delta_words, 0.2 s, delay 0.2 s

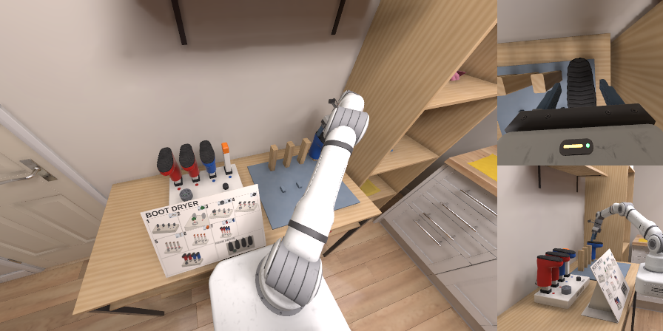R 431 569 784, -8 96 25, 96 0 30, 75. Base. Head -17 47. Camera 792, 0 73 68, 100 0 0

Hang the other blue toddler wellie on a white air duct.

R left 1 down 17 away 1 cw 1 B500500500
